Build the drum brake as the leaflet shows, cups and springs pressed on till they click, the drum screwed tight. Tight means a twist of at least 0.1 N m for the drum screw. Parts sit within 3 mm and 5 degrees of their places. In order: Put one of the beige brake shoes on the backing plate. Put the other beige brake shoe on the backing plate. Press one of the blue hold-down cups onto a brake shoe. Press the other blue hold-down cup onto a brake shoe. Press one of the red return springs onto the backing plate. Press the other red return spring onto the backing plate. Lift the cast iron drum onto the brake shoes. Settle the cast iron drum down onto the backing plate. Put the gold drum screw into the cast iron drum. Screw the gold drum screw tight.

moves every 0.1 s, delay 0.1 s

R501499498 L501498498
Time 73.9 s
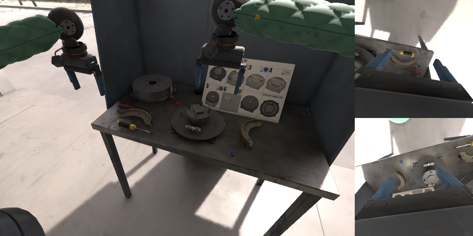C538 R533567367500600500407500536110e644528309 L421579385500600500407500536110e325551307 E521538

B500501500
B500505501
B501510502
B502516503
L498500500 B502521504
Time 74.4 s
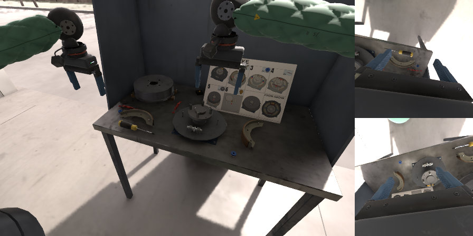C538 R532567368500600500407500536110e642528310 L420579385500600500407500536110e324551307 E521538

B502526504
B503530505
B504534506
B504538507
B503541508
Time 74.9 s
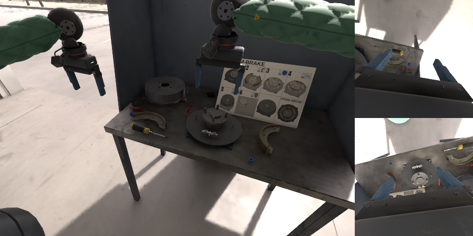C538 R532567367500600500407500536110e643528310 L421579385500600500407500536110e325551307 E521538

B504545509
B504547508
B504550509
B505551509
R500498499 B505551509
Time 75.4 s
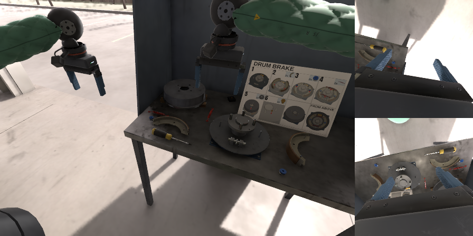C538 R532567367500600500407500536110e644528310 L421579385500600500407500536110e325551307 E521538

B505552510
B505552510
B504551509
B504550509
B505549509
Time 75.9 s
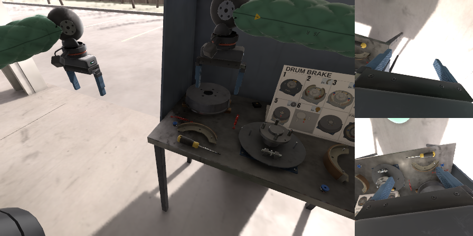C538 R533567367500600500407500536110e644528309 L421579385500600500407500536110e326551306 E521538

B504547508
B504542508
B504539508
L502497498 B503536507
B503532505
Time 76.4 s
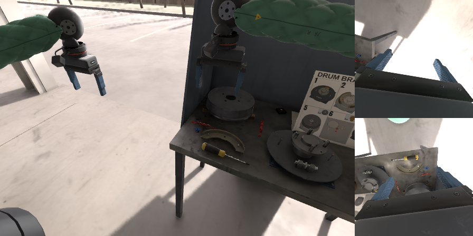C539 R533567367500600500407500536110e645528309 L421579384500600500407500536110e326551307 E521538

B503528505
B502522504
B501517503
B501513502
B501508501
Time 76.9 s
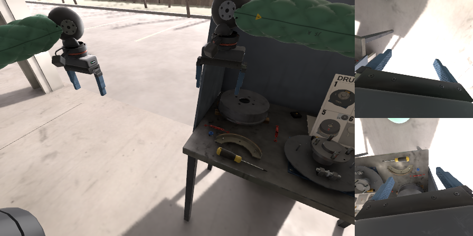C539 R533567367500600500407500536110e645528309 L422579384500600500407500536110e326551307 E521538

hold
hold
hold
hold
hold
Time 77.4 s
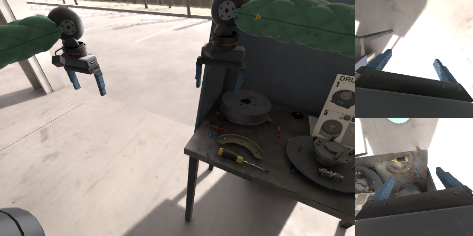C538 R533567367500600500407500536110e644528310 L421579385500600500407500536110e325551307 E521538

hold
E487499
E460498
E426496
E394495
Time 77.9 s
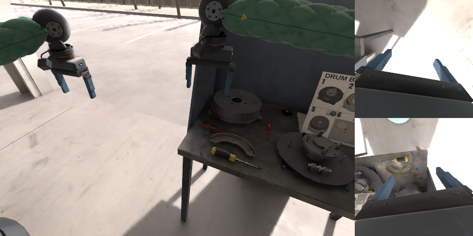C538 R514567370500600500403500523110e632528327 L401579372500600500403500523110e316551282 E514538

E374494
E368494
E380494
E407496
E443497
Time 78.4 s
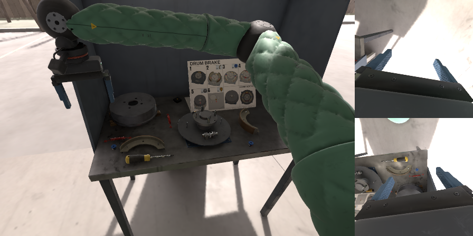C536 R425568348500600500408500460110e545529384 L333580282500600500408500460110e319552159 E477536

hold
hold
hold
hold
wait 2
R503493501
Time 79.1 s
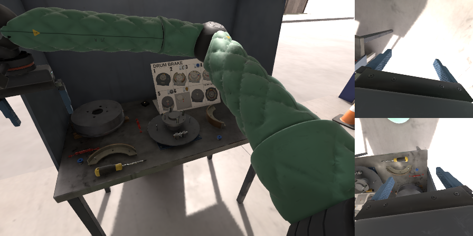C536 R413568340500600500413500452110e529529387 L328580265500600500413500452110e326552142 E471536

R506488503
R515491510
R526498518
R538506528500501500500
R548511536e549513507
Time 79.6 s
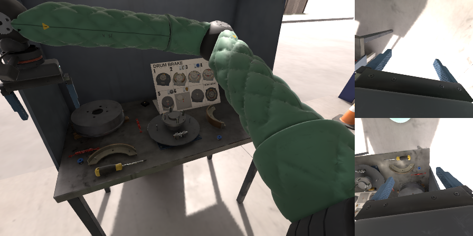C536 R421566346500600500413500452110e541531390 L328580266500600500413500452110e326552142 E471536

R553515540500502500500
R553515540500504500500
R552517540500505500500
R552518540500505500460e556518497
R552519539500505500460e554516494
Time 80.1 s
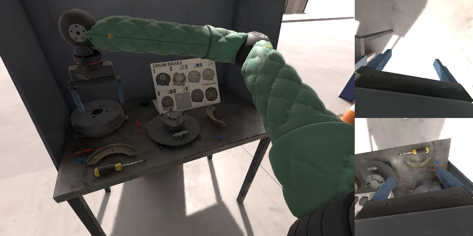C536 R448575367500600500410500457110e574539390 L328580265500600500413500451110e326552142 E471536

R552519539500505499460e551516492
R552520540500505499460e550514489
R552520539500505500460
R553520540501505500500
R553521540501505500500
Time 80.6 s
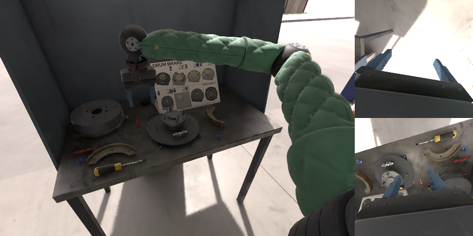C536 R474585389500600499406500466049e603546383 L327579265500600500413500451110e326552142 E471536

R553523540500505500500e541512483
R551522539500505500500
R552522540501505500500
R551524539501505499500
R551525540500505500500e527509484
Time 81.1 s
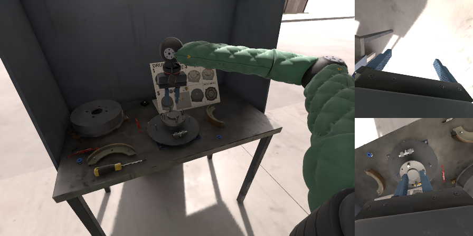C536 R502598411500600500403500474030e624553373 L327580265500600500413500451110e325552142 E471536

R550525538500505500500e523508486
R551525538501505500500e520507487
R549527537501504500500e515507489
R549529538500503500500
R547530536500502500500
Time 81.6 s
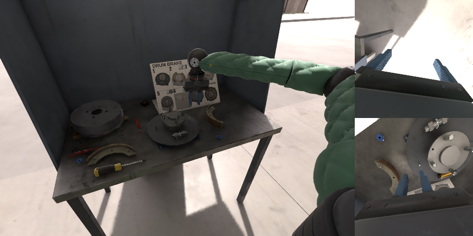C536 R528614432500600500402500483030e636557365 L327580265500600500413500452110e325552142 E471536

R541531531
R532529524
R519526514
R508522506
R502513501
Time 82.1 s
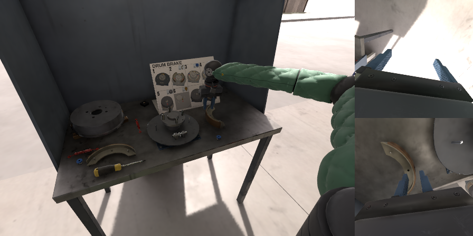C536 R544630445500600499401500484030e639562362 L327580265500600500413500452110e325552142 E471536

hold
hold
hold
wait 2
R499498499
R499497498
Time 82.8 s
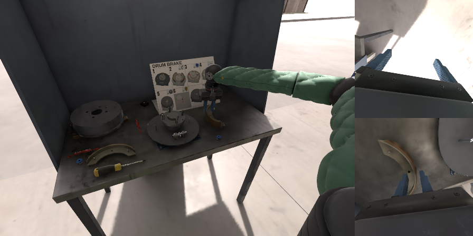C536 R545632445500600500401500484030e639562362 L327580265500600500413500452110e325552142 E471536

hold
hold
hold
R499502502
R498506503501501500500
R498511502
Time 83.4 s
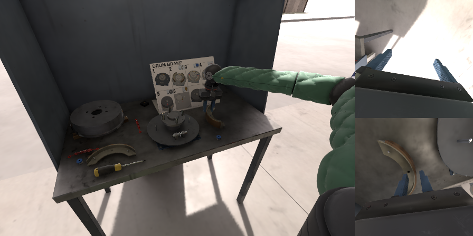C536 R544633446500600500401500484030e638562363 L327580265500600500413500452110e325552142 E471536

R500514500
R501513499
R501510499
R501507499
R501504499e495499504
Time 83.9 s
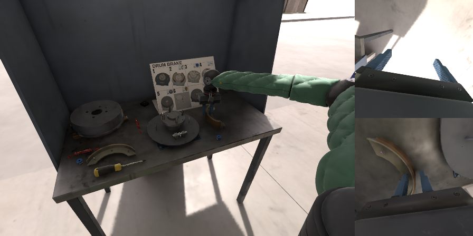C536 R544639446500600500401500485030e638564363 L327580265500600500413500452110e325552142 E471536

hold
hold
hold
R500498500500500500470
hold
hold
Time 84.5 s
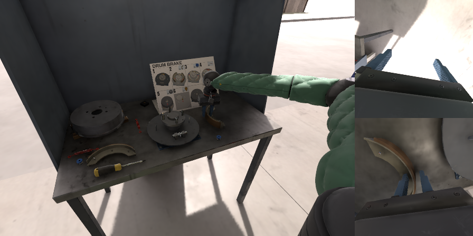C536 R544640446500600500401500485020e638563363 L327580265500600500413500452110e325552142 E471536

R501499499
hold
hold
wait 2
R499487498
R495474496
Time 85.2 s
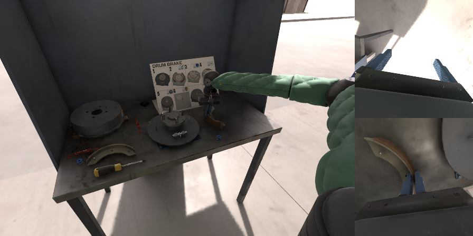C536 R544639446500600500401500485008e638563363 L327580265500600500413500452110e325552141 E471536

R485462491500499500500
R473456485500498500500
R463455481500497499500
R456459477500496499500
R452463475500495500500e474490519
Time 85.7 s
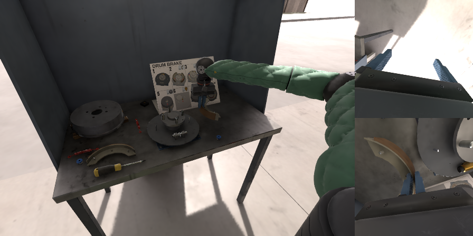C536 R528618438500600500402500481008e633559367 L327580265500600500413500451110e325552142 E471536

R451467474500495500500e471490520
R450470474500495500500e468492521
R448473472500494500500e463493522
R447478472500494500500e461493522
R447484472500495500500
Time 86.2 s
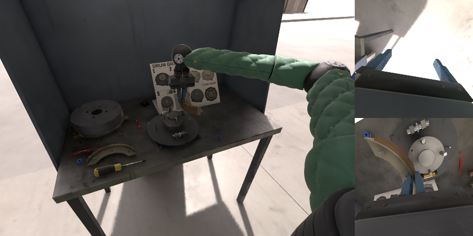C536 R501604424501600500404501471008e618554376 L327580265500600500413500452110e325552141 E471536

R446491472500495500500
R449501472499495500500
R458512477499496500500
R468520482e469508512
R478531487500498501500e477513508
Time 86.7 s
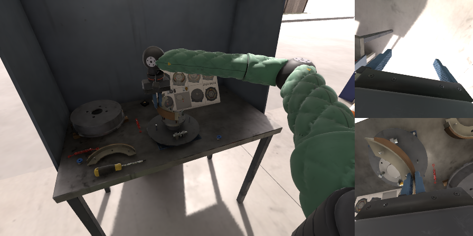C536 R476608411501600500407501464008e600555384 L327580265500600500413500452110e326552141 E471536

R486538491e481517506
R494537495e486517504
R499529498e492515502
R501515499e493507502
R502506499
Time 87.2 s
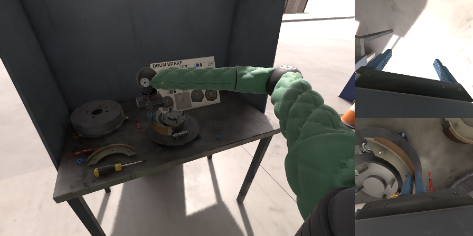C536 R472625408500600499407500463008e596562385 L327580265500600500413500452110e326552141 E471536

hold
hold
hold
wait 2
R501498499501500499500
R501499500
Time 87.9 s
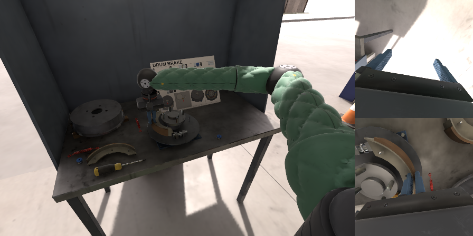C536 R472624408500600500407500463008e596561386 L327579265500600500413500452110e326552141 E471536

R500500502501500500500
R500502502
R500503501
R501503500
R502503499
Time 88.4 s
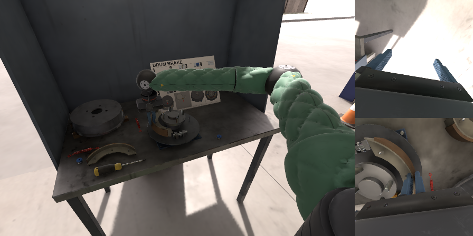C536 R471626409500600501407500463008e596562386 L327579265500600500413500451110e326552142 E471536

R502504499
R501504500
R501504500
R501503500
R502503499
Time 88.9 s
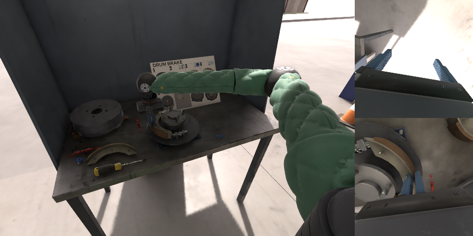C536 R471629409500600501407501463008e596563386 L327579265500600500413500452110e326552141 E471536

R502504499
R501504499
R501503499
R501502499
hold
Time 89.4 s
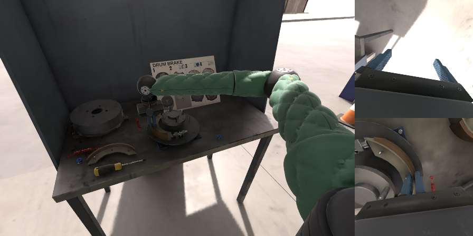C536 R471632409500600501407501463008e595564386 L327579265500600500413500452110e325552142 E471536

R501498500
hold
hold
hold
hold
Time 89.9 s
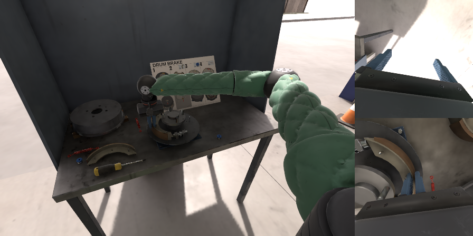C536 R471632409500600501407501463008e595564386 L327579265500600500413500452110e326552142 E471536

hold
R501499499500500500510
R501499499500500500505
hold
hold
R502494499
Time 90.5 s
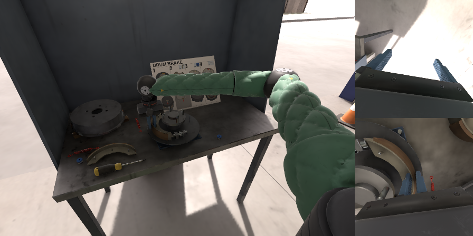C536 R471632409500600501407501463013e595564386 L327579265500600500413500452110e326552142 E471536

R501485499
R498480498500501500500
R494481495500502500500
R487486491500507500500
R479490486500516500500
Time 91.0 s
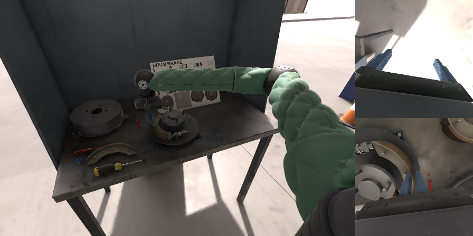C536 R468624407500600501405501468013e593562387 L327579265500600500413500451110e325552142 E471536

R475493484500525500517
R475495483500532501500
R476497483500536501500e474502506
R477498484500536501500e471500506
R477499484500535500500
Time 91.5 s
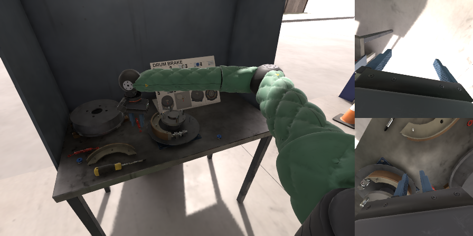C536 R454622398500600501403500525030e581561390 L328579265500600500413500452110e326552142 E471536

R476501484500535500500
R475501484500536501500
R476502484500536501500
R476502483500536501500
R476503484500534501500
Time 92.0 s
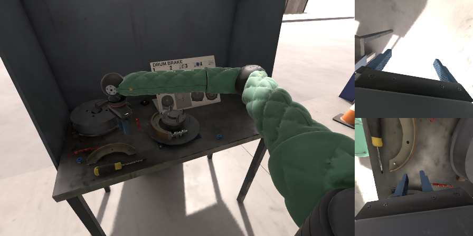C536 R441623390500600500440500580030e567564392 L328579265500600500413500452110e326552142 E471536

R476506484500529501500
R475509483500520500500
R480512486500511500500
R489515492e482509499
R498513498500501501500e491507499
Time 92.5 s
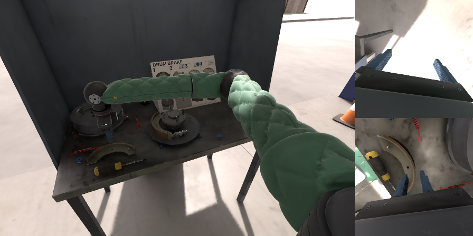C536 R430630383500600500468500595030e556569392 L328580265500600500413500452110e326552142 E471536

R502506500e496504500
hold
R501497499500500500500
hold
R500500500
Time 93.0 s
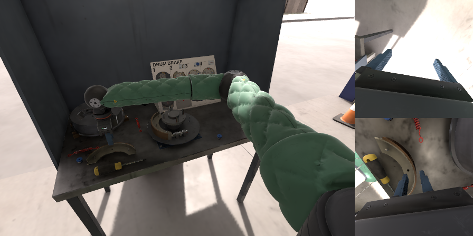C536 R430631382500600500469500595030e556568392 L328579265500600500413500451110e326552142 E471536

R498503501500499500500
R498506501500498500500
R499510500
R501512500
R501511499
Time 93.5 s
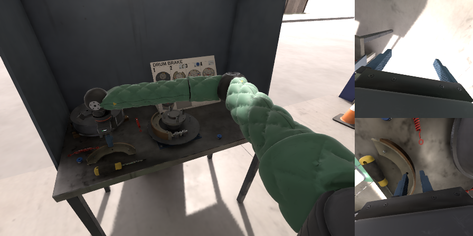C536 R429636383500600500467500594030e555571392 L328579265500600500413500452110e326552142 E471536

R501508499
R501504499
R501501500
R501499500500500500470
hold
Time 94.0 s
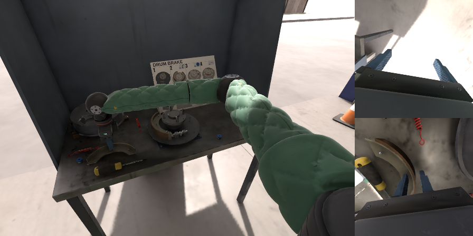C536 R428638383500600500467500594030e554572391 L328579265500600500413500452110e326552142 E471536

hold
hold
hold
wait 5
R503498500
hold
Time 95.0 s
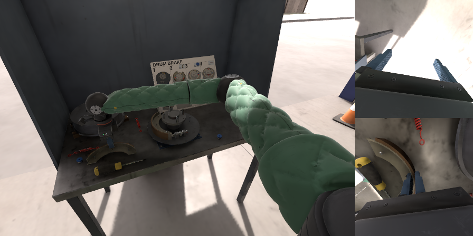C536 R429638383500600500467500594008e555572391 L328579265500600500413500452110e326552142 E471536

R503498500
hold
hold
R502491500
R505483502
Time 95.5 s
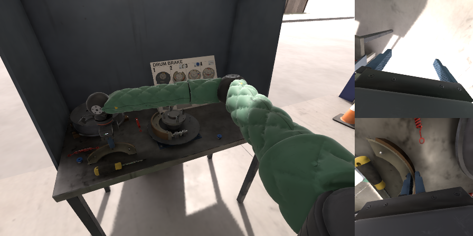C536 R429638383500600500467500594008e555571391 L328579265500600500413500452110e326552142 E471536

R514476506500501500500
R526473511500503500500
R537470517500508500500
R545468521499514500500
R549469522499521500500e540485496
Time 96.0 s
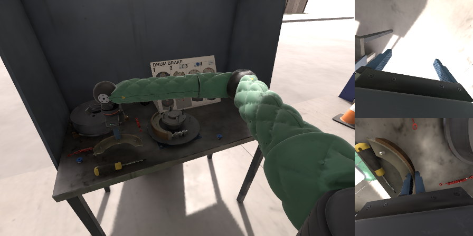C536 R441625389500600500475500597008e571565391 L328579265500600500413500452110e326552142 E471536

R549472524500526500500
R550472524500529500500
R550475524499529500500
R552476525500529500500
R554477526500529499500
